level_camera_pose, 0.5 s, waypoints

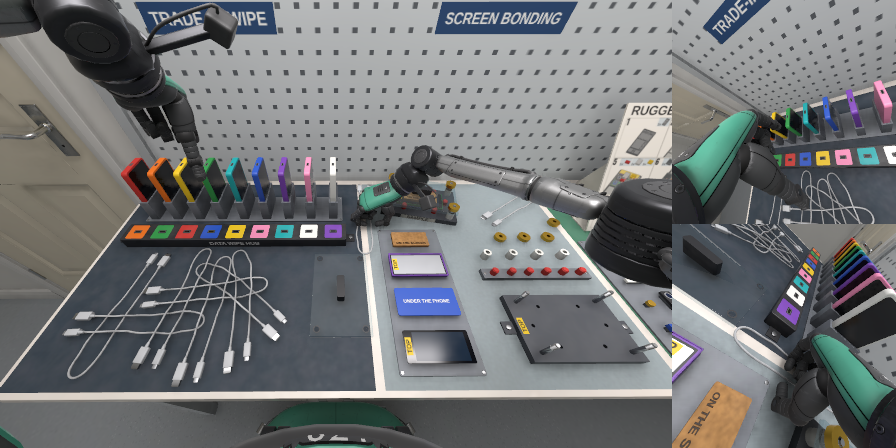R 93 493 435, -1 100 1, -100 -1 1, 9, tips 17 30 106, 18 64 107, 6 43 74, -10 40 66, -22 39 60. L -227 219 351, 0 100 0, 42 0 -91, 72, tips 15 12 123, 15 -106 124, 6 -43 74, -10 -40 66, -21 -39 60. Base. Head 0 43. Camera 488, 0 74 67, 100 0 0
R523623359499600501400499501009t500500500i500500500m500500500r500500500l500500500 L443555338500600500542500409072t500500500i500500500m500500500r500500500l500500500 B500500500 E500500

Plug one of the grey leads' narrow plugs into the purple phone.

R523624359500600501400500501000t500505500i500493500
